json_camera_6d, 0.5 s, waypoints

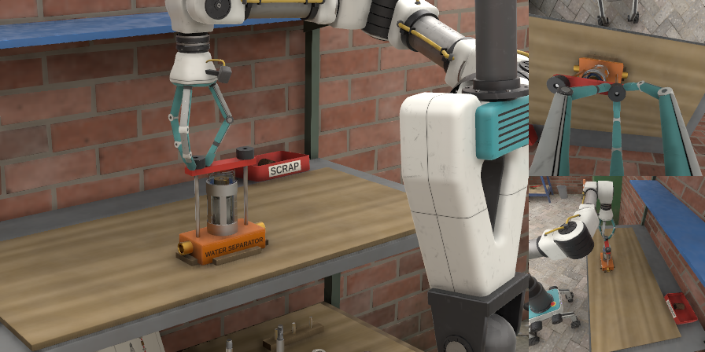R -125 -27 1616, 0 96 28, -96 8 -26, 28, tips 0 -20 199, 17 11 199, -18 10 199. Base. Camera 637, -1 -96 -29
{"arm": {"position": [-0.125, -0.027, 1.616], "rotation": [0.268, 0.270, -0.925, -0.963, 0.079, -0.257], "gripper": 0.028, "thumb": [0.000, -0.020, 0.199], "index": [0.017, 0.011, 0.199], "middle": [-0.018, 0.010, 0.199]}, "base": [0.000, 0.000, 0.000]}

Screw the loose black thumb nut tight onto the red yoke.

{"arm": {"position": [-0.125, -0.027, 1.616], "rotation": [-0.872, 0.140, -0.469, -0.489, -0.246, 0.837], "gripper": 0.013, "thumb": [0.000, -0.009, 0.196], "index": [0.000, 0.003, 0.194], "middle": [-0.003, 0.002, 0.194]}, "base": [0.000, 0.000, 0.000]}
